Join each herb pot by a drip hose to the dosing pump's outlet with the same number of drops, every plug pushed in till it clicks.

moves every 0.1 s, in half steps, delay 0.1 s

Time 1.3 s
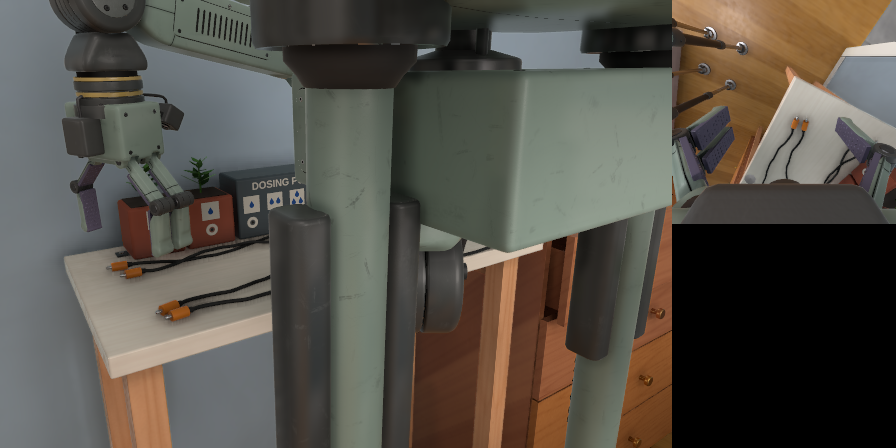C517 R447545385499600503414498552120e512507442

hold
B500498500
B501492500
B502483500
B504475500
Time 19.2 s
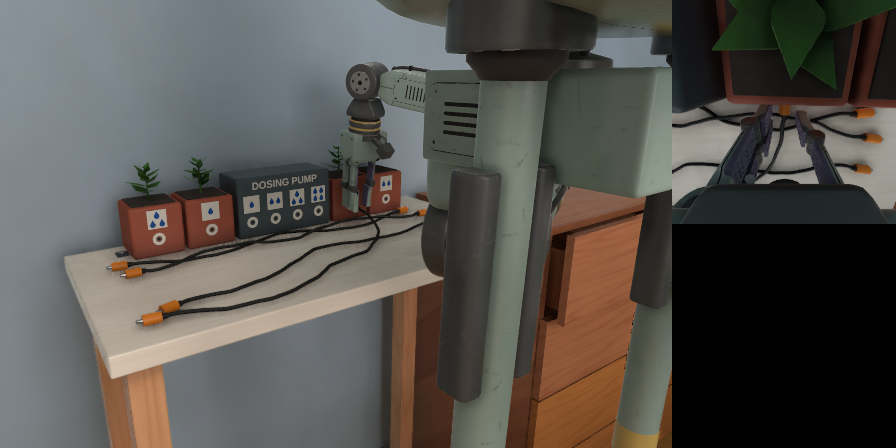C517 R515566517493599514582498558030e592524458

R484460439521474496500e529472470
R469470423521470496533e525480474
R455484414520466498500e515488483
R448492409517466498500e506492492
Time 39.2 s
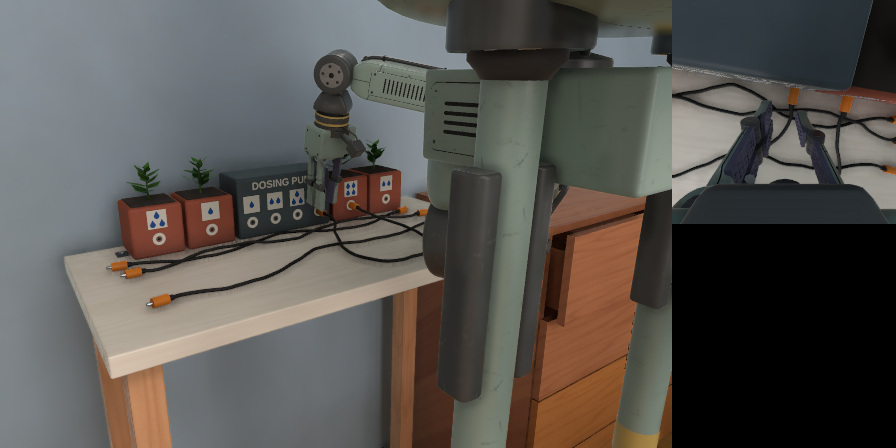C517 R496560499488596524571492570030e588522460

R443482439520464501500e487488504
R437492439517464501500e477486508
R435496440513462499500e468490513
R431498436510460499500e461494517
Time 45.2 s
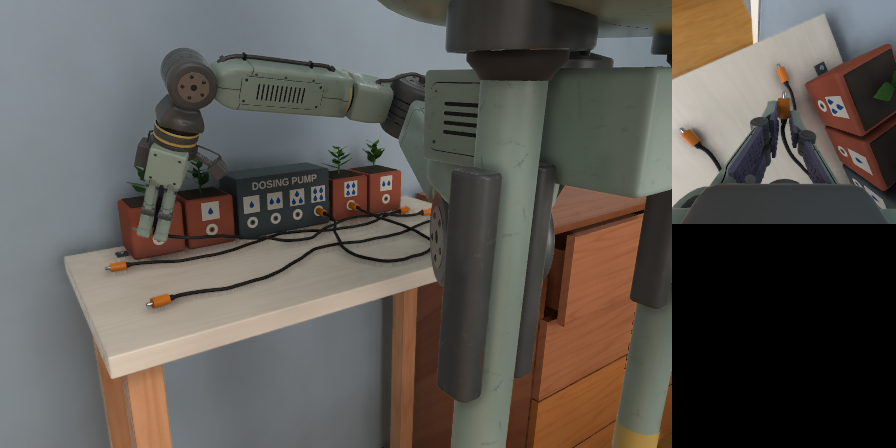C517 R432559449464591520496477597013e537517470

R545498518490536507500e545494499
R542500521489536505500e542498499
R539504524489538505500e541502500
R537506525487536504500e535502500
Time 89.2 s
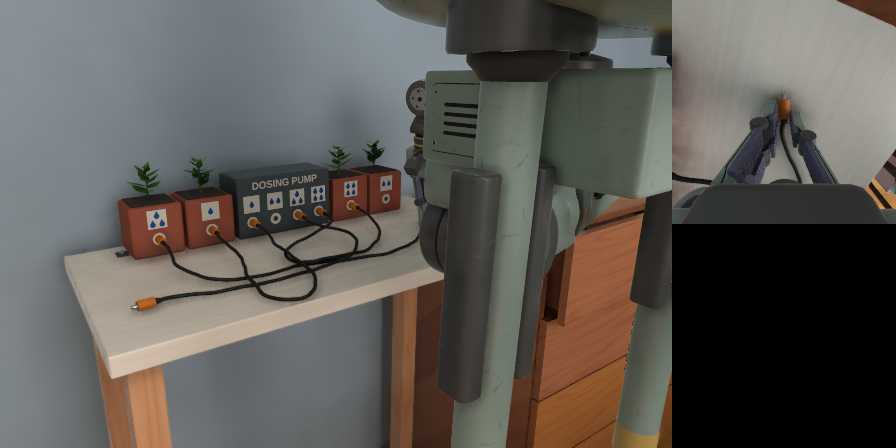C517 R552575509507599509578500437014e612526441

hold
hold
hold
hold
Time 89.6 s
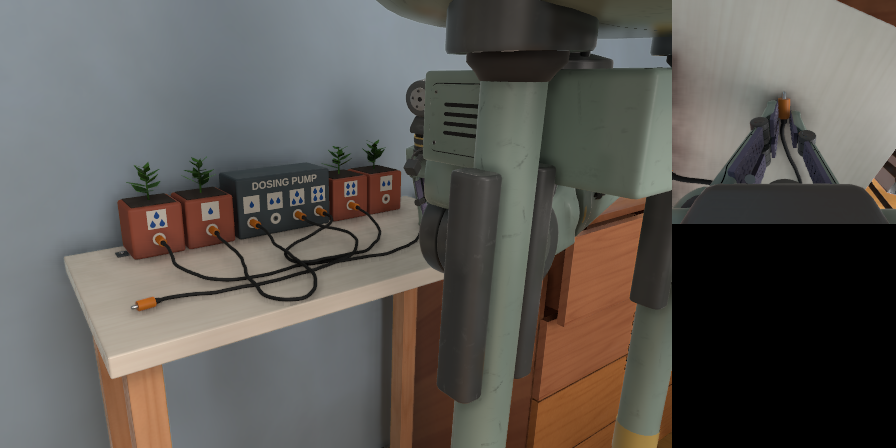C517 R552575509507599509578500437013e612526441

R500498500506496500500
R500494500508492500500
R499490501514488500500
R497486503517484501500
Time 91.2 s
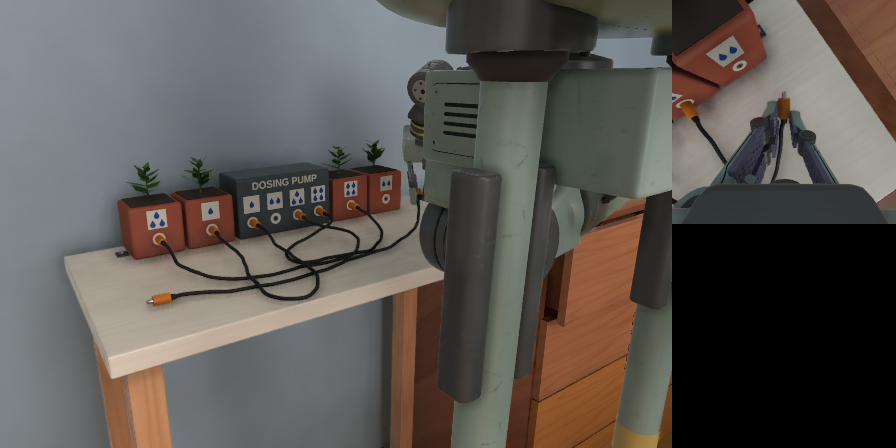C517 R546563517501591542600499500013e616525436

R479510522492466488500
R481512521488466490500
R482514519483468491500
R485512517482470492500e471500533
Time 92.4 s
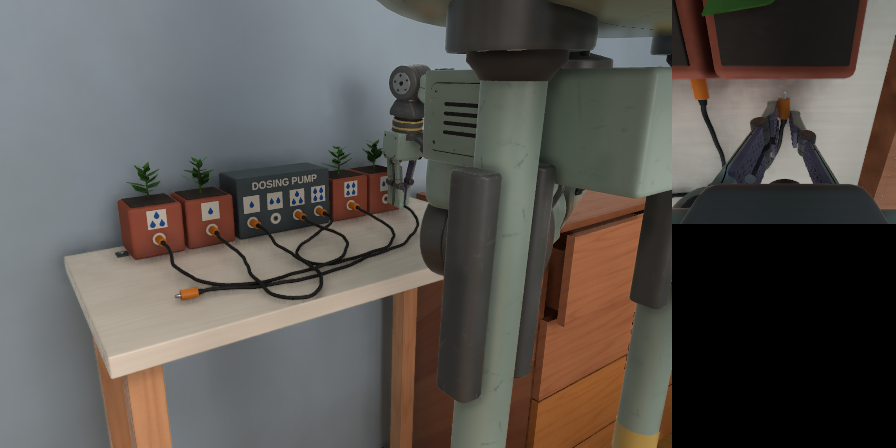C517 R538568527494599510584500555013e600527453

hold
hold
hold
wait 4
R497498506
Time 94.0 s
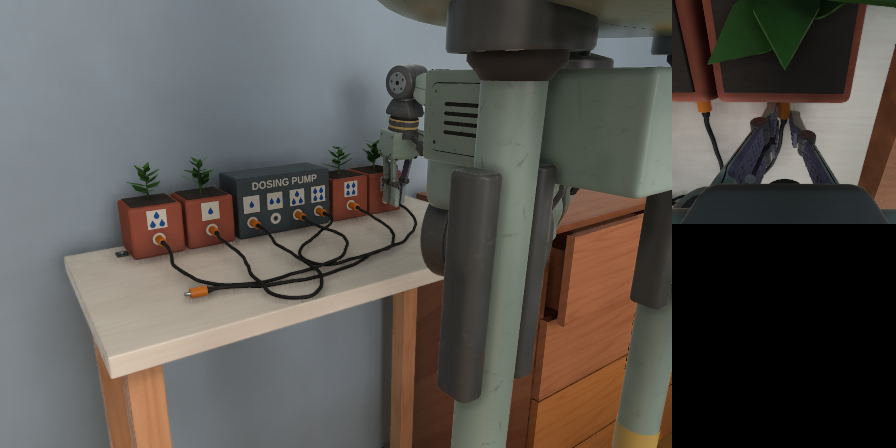C517 R536569530493599510584500555013e597528456

R491500514
R488500517
R488502519506500503500
R485502522
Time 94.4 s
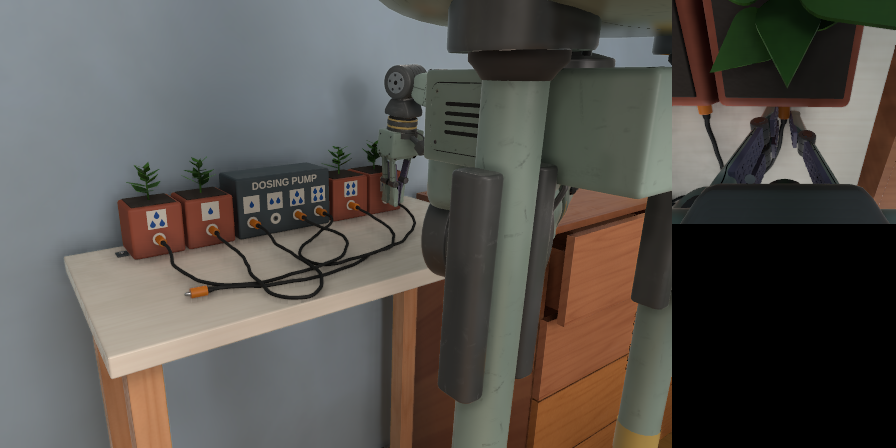C517 R535568531493599510584500555013e596528457

R485502525
hold
hold
R496502507506500503500
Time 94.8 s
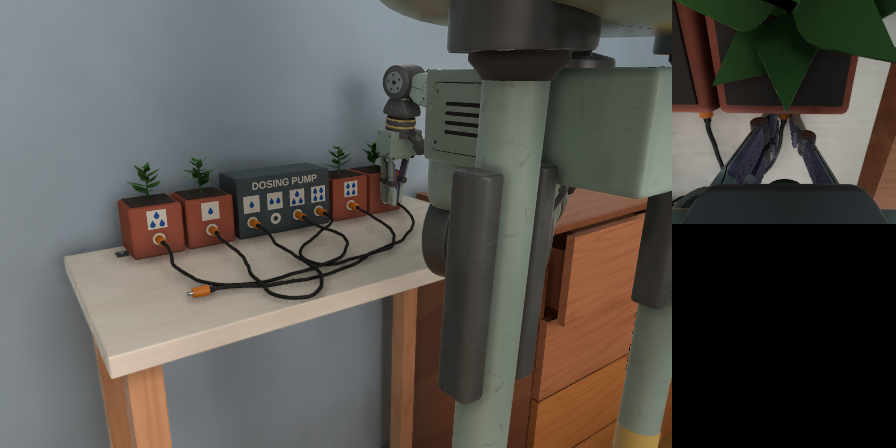C517 R535568532493599510583500555013e594528458

R501500499504500502500e510496493
R500500497501500501500e507492493
R500500497
hold
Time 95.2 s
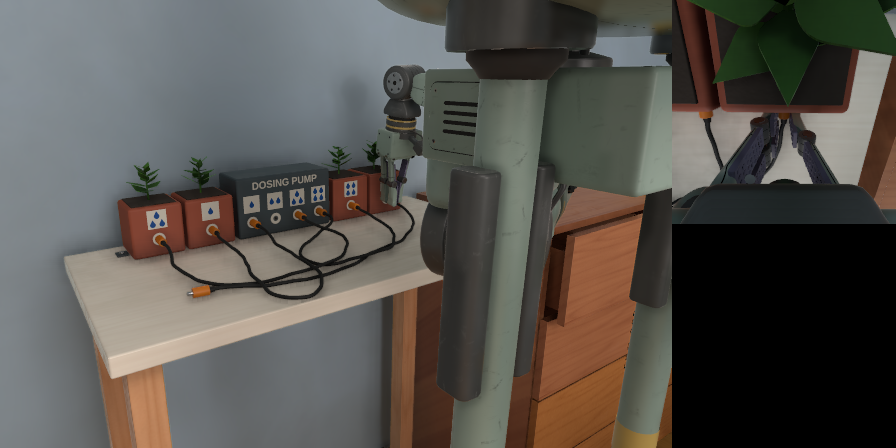C517 R535569532493599511584500555013e595527457

hold
R501500499500500500516
hold
hold
hold
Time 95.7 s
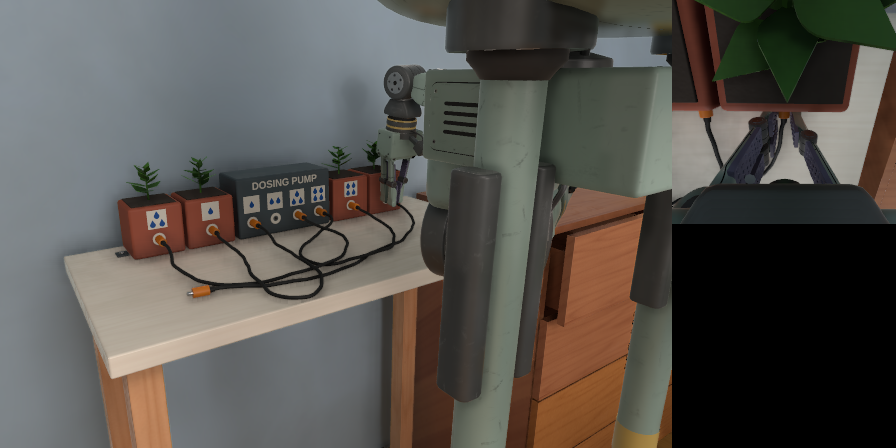C517 R535569531493599511584500555019e596527456

hold
hold
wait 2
R502488493504496499500
R502474484510490496500
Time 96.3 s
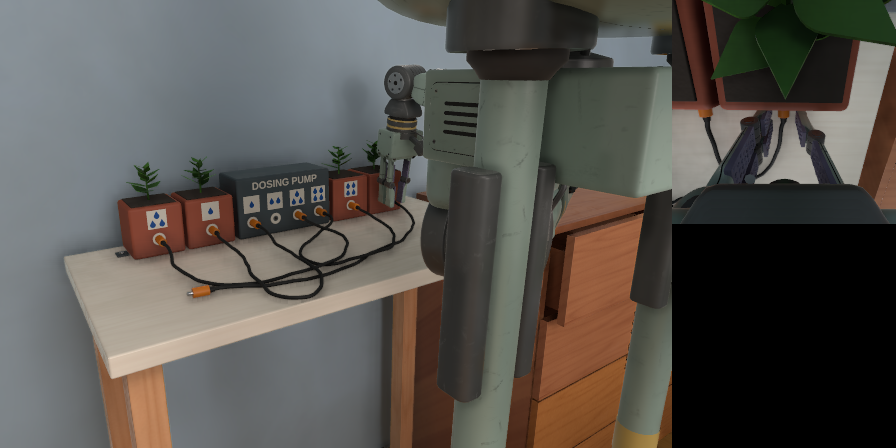C517 R535568531493599511583500555030e596527456

R500460470516486496500
R492454456520480495500
R472458438521476494500e534476463
R451470425523472492500e525476468
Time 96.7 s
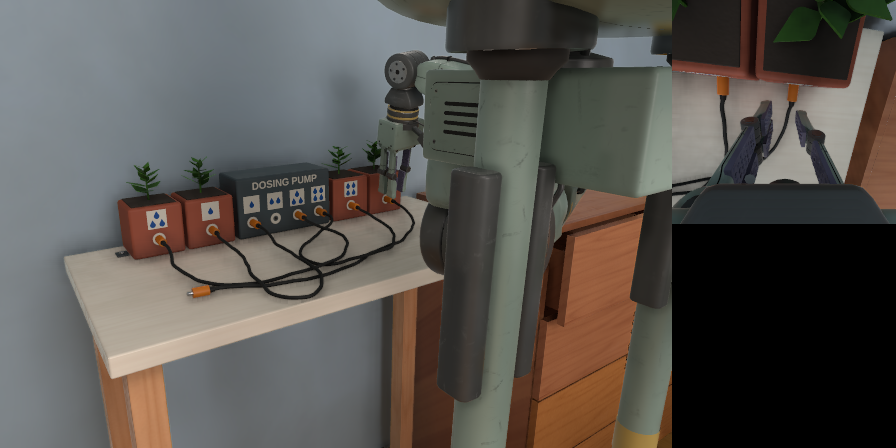C517 R534560524494597522576490564030e601524452

R433482417521468494500e518484478
R424490413520466495500e507488488
R421496413516466496500e497488497
R421498413511466495500
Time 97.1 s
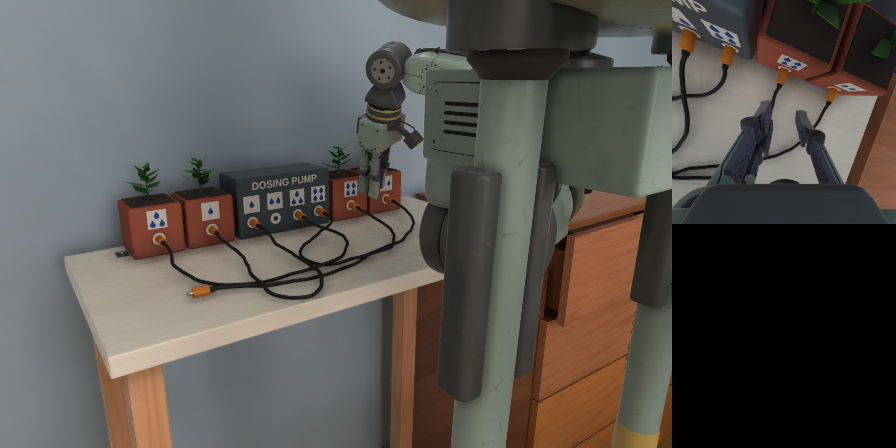C517 R521557507492593536560476576030e605520446

R418498412507464496500
R418498412504464496500e474492522
R421500413501466499500e468488522
R419500408500464497500e461484526
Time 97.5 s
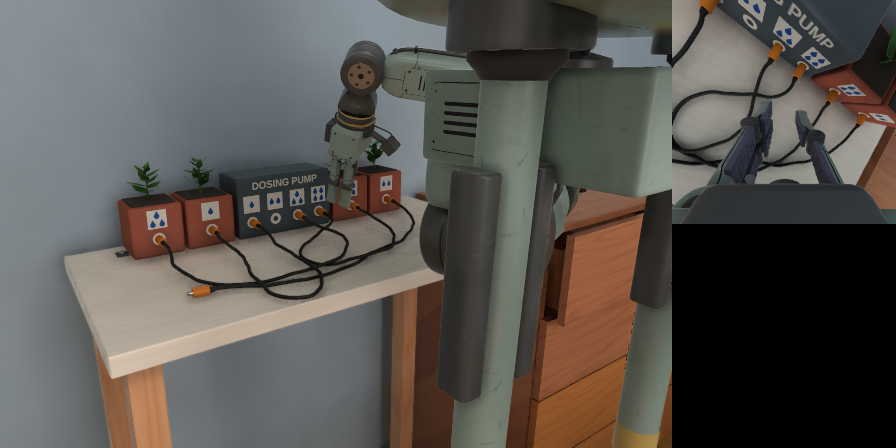C517 R504556489486591539539469587030e602518449

R424502410497466497500e458490531
R425504408497464497500e451490532
R425504406494464497500e442490535
R428504409493464498500e438490533
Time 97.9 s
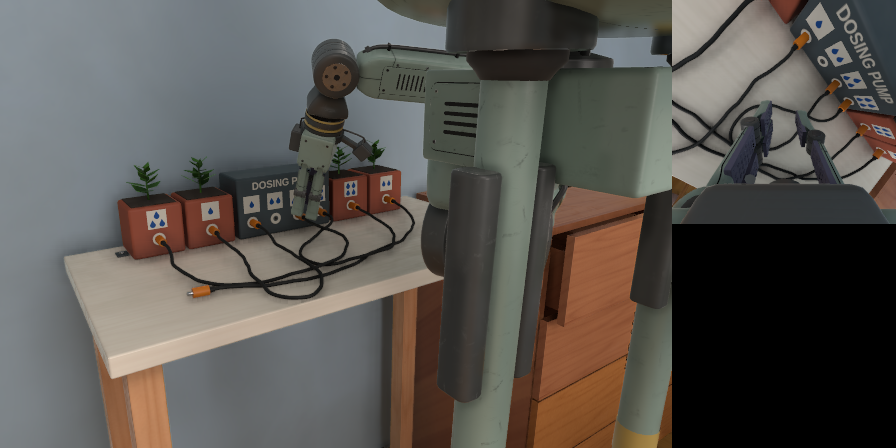C517 R489557470479592534515469594030e592515455

R427504404490464495500e428490537
R429508404488464493500e418488536
R429508404483464491500e410492535
R432508410482466490500e404500535
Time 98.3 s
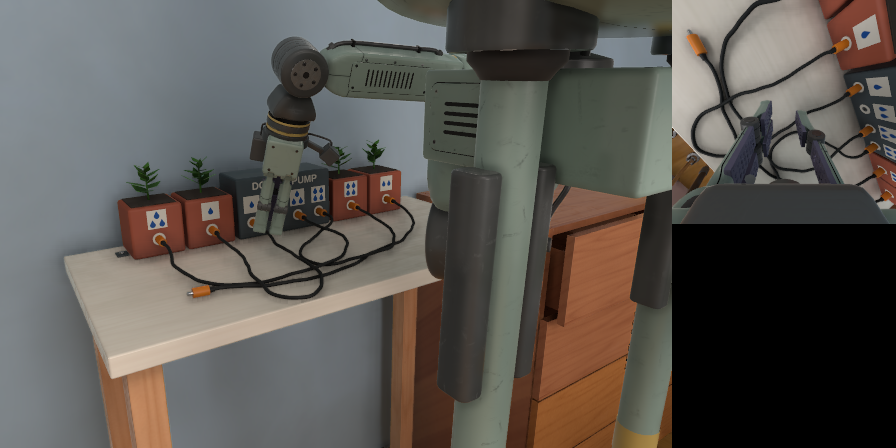C517 R473558448476595520487477596030e573511463

R435512413481466488500e387530543
R442520420481468485500e390538538
R453528435482472487500
R461530446485478487500
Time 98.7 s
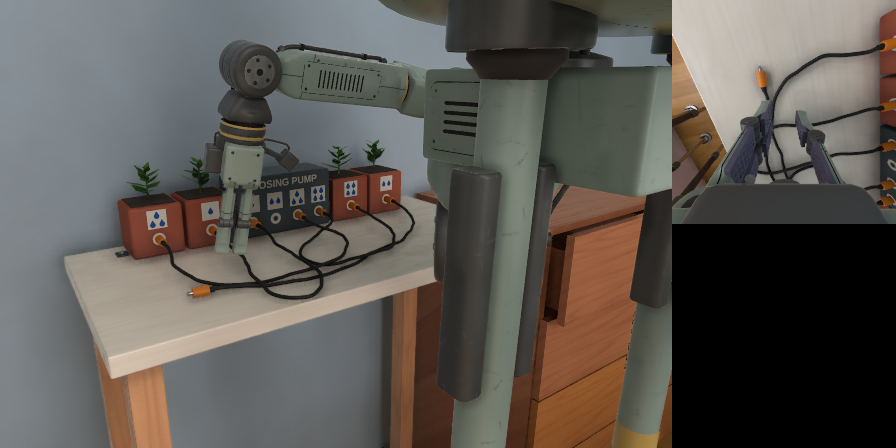C517 R462561433482598504466490593030e556515469

R476524465488484490500
R484518477492490494500
R493508490497494497500
R499502496499498499500
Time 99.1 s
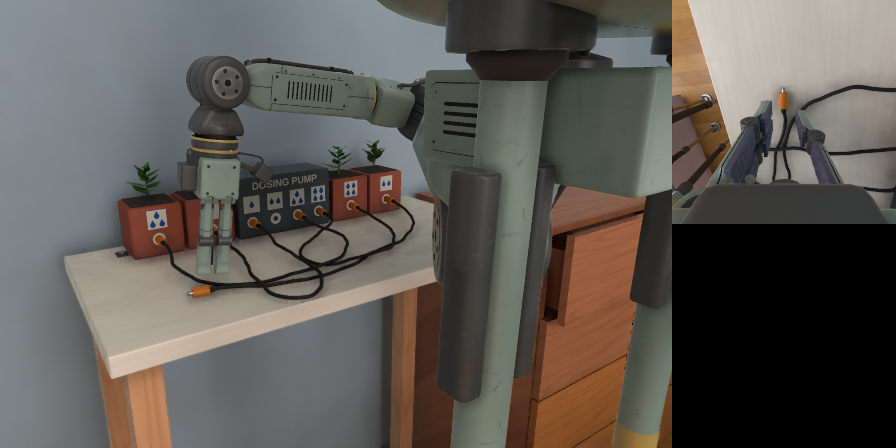C517 R457566426489599495456500590030e543519471

R500500500
hold
hold
hold
R501510499500500500494
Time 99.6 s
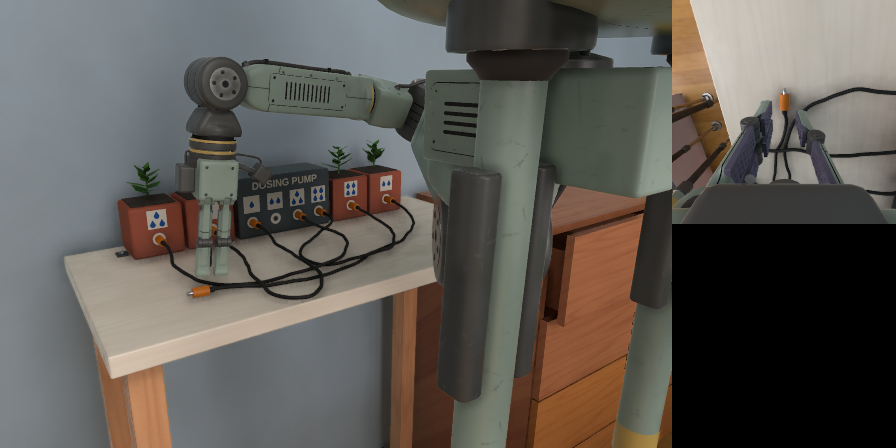C517 R457566426489599494455500590030e542519471

R501520499
R501530499
R501534499500498500500
R500530500e503508503
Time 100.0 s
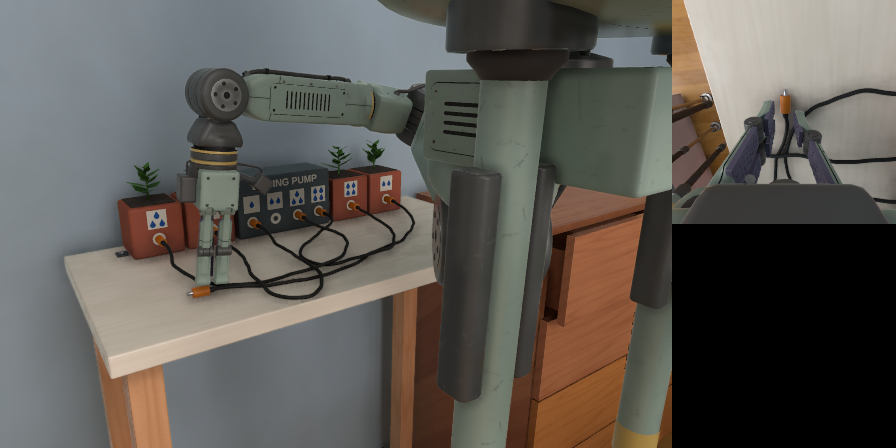C517 R457570426489599494455500590024e542521472

R499520499
R500512500
R500508500
hold
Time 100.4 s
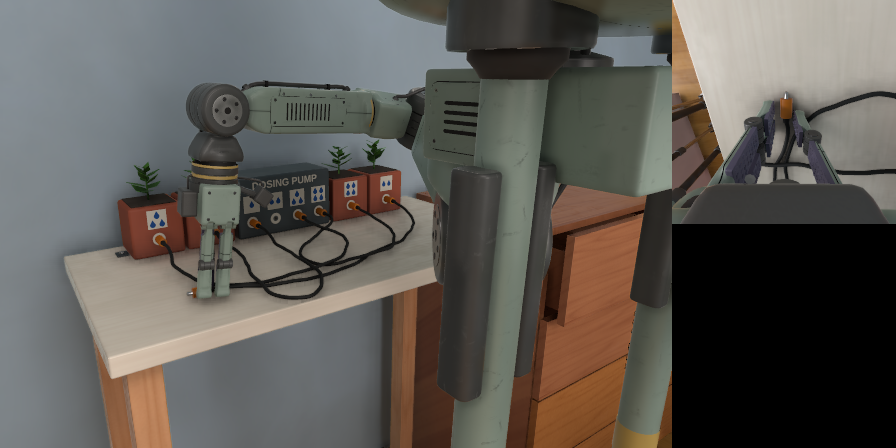C517 R457574426489599494455500589024e542522472

hold
R500500500500500500477
hold
hold
hold
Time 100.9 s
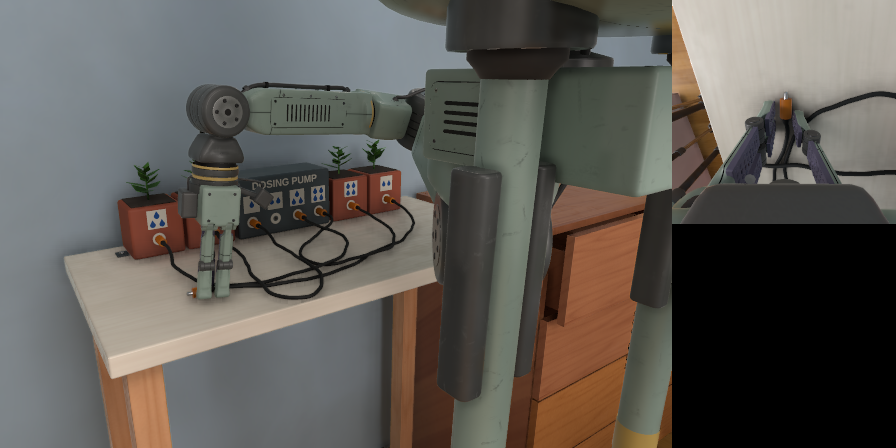C517 R457575426489599494455500589019e543523472

hold
hold
hold
hold
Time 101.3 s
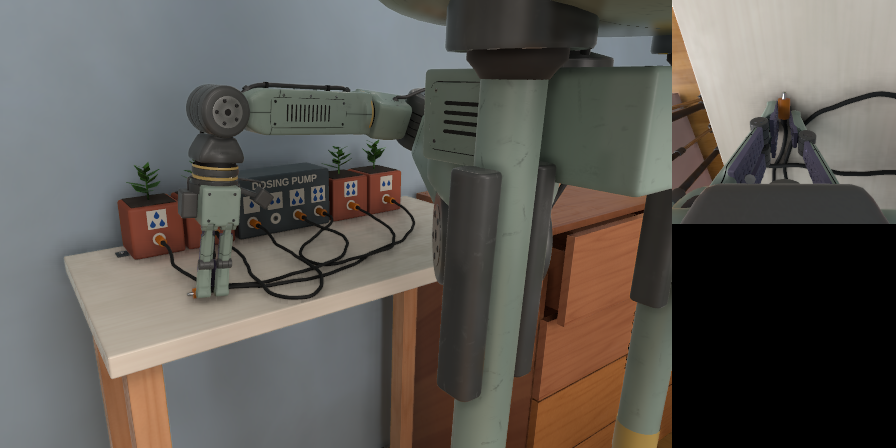C517 R457575426489599494455500589014e543523472

hold
hold
R506498500503504503500
R516494502505508506500
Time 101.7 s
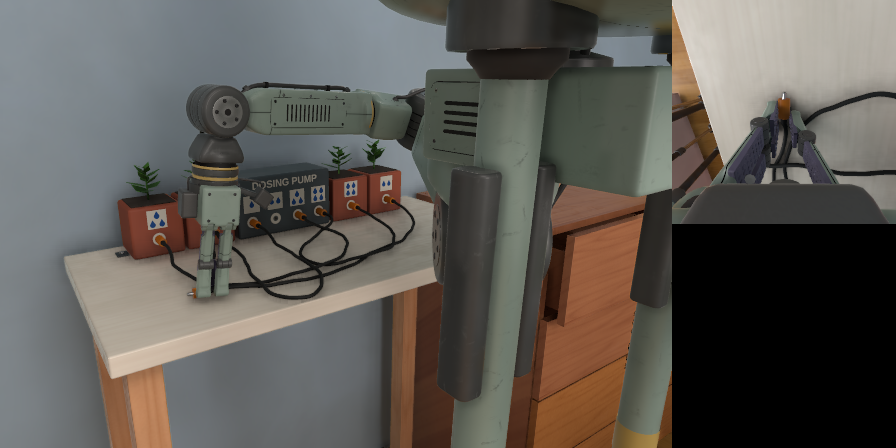C517 R457575426489599495455500589013e543523472

R524488505510512510500
R532484508512518513500
R542480510512524516500
R552476512512528516500
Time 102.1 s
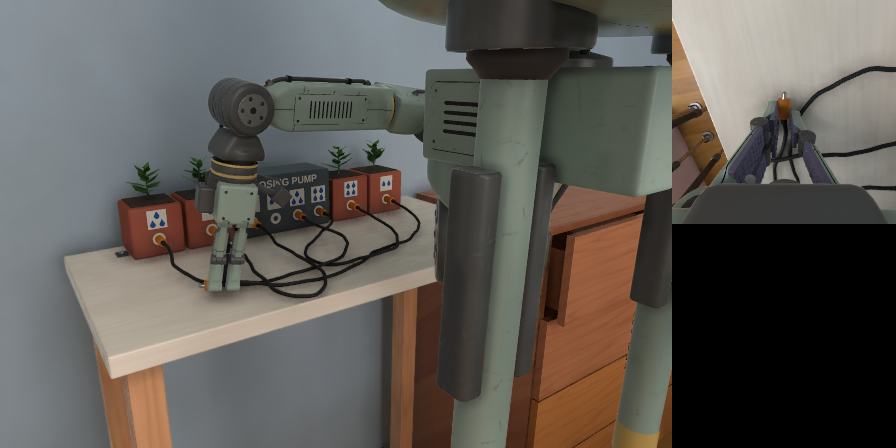C517 R462572427481598503465490593013e550520471

R559472513511530514500e584478479
R562472513509532513500e586478474
R563470518507534513500
R563468526505536511500
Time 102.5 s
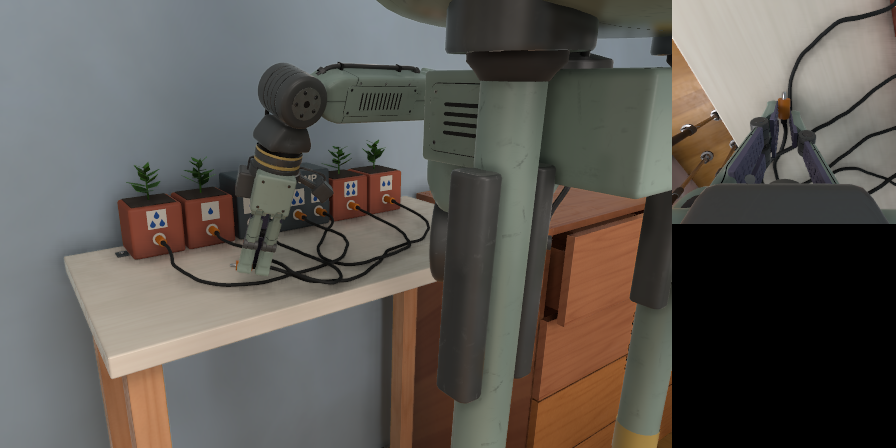C517 R475566429472595516488480597013e567516467

R558468541504536507500
R548472554503536506500
R528478567500536506500
R510484578500538506500e532494481
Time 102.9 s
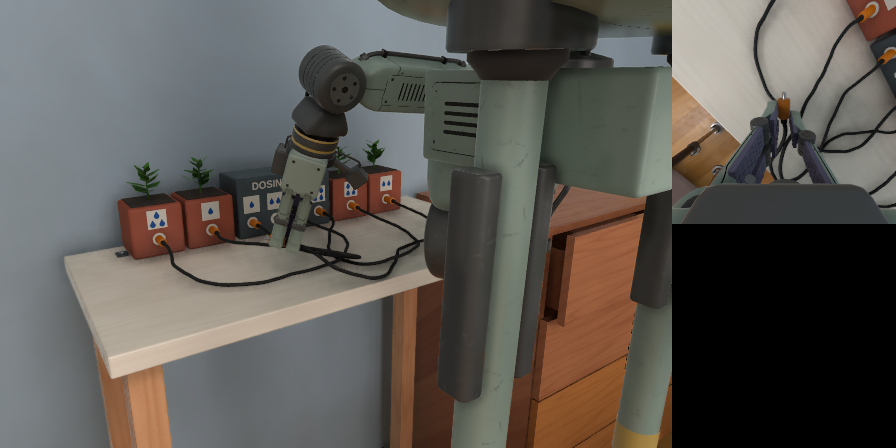C517 R486560440472592526517478596013e585517460

R496490583497538506500e516490488
R489494582496538507500e506492495
R489498585493538507500e500498500
R490504583491536505500e496500504
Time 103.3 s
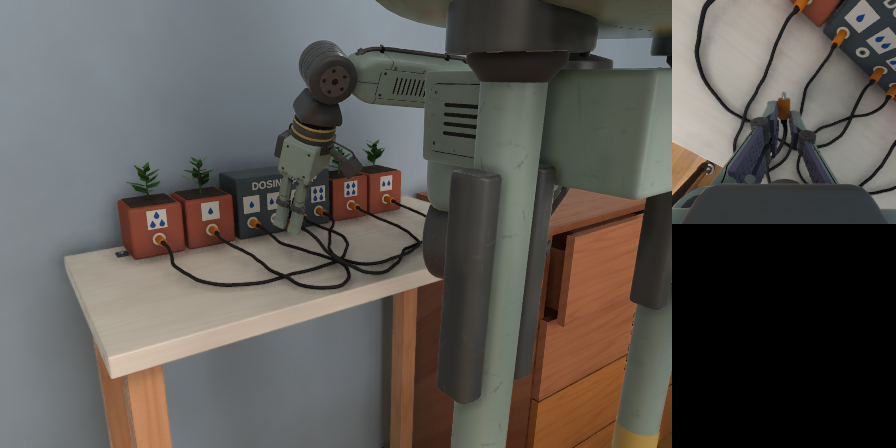C517 R484558458475592529544484588013e587516459

R493508580490534504500
R495510579489536502500
R496514575486534500500
R495518571483534497500
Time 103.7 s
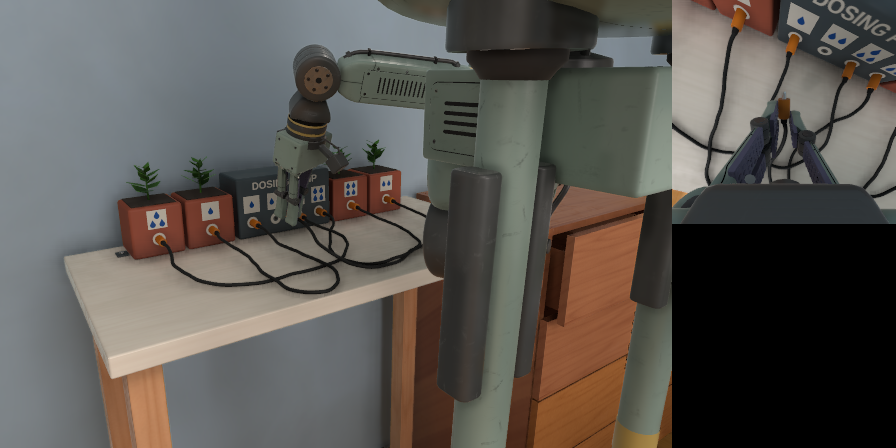C517 R483560472480594527562491578013e585517460

R492522565480532497500e467504517
R490526559479530495500e464502517
R489526546483526494500
R486526532485520492500
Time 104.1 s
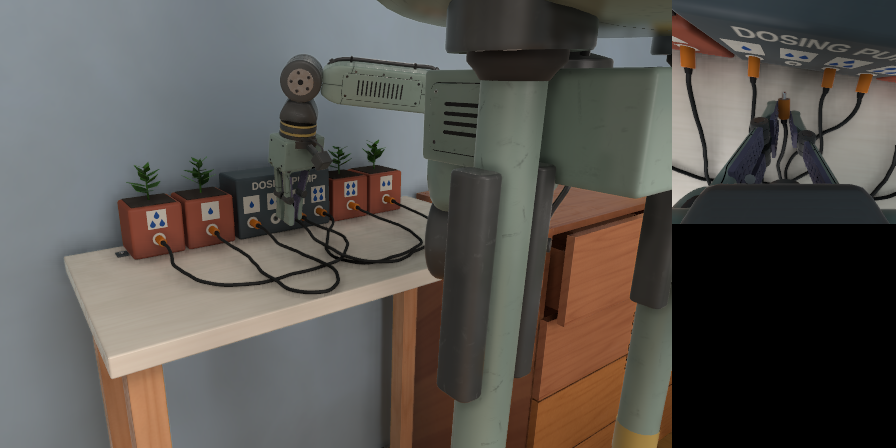C517 R482565485489598516578499563013e579518463

R488518519489514494500
R490512512492510497500
R497506506
hold
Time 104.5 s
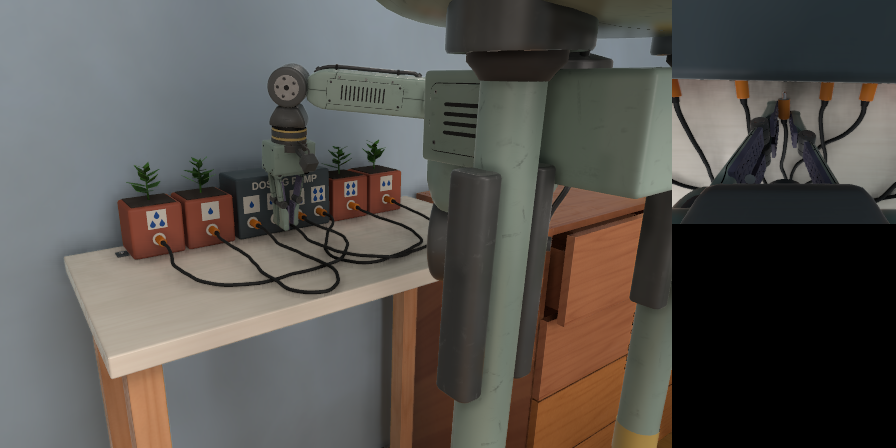C517 R480568489493599510583500555013e572519466

hold
hold
R496500504
R493498510
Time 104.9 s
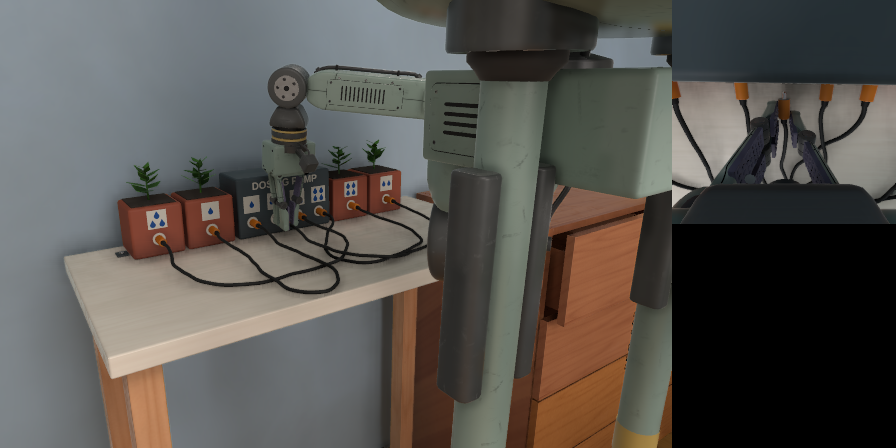C517 R480568489493599510583500555013e572519466

R491500511501500501500
R493500510
R494500511
R494500511503500500500
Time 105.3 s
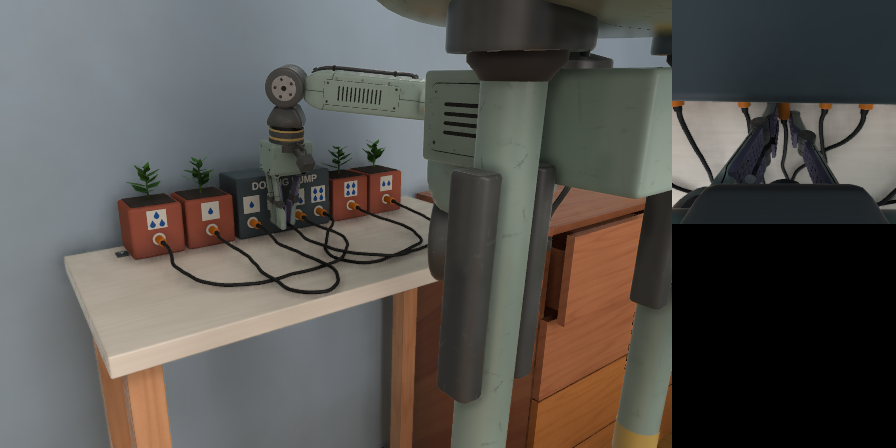C517 R478568491493599510583500555013e571520467

R493502510
R493500510
R493500512503500503500
R491500514
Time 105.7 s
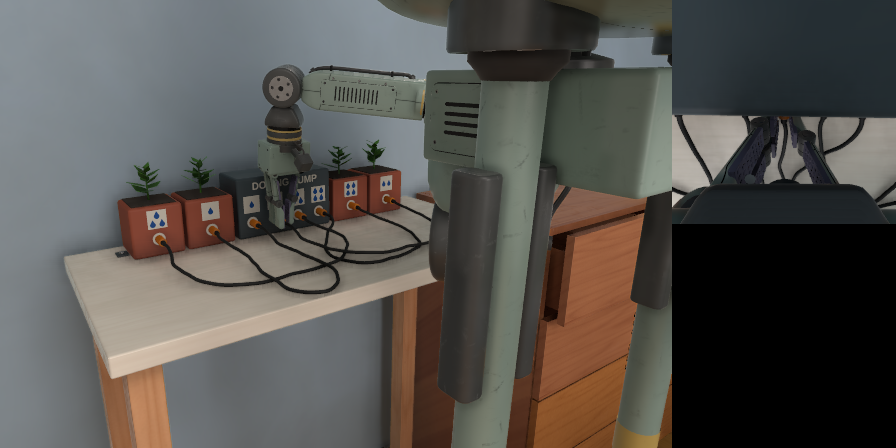C517 R477569492493599511583500555013e569520468

R488500517
R487500518504502504500
R485500522
R485500525507500504500
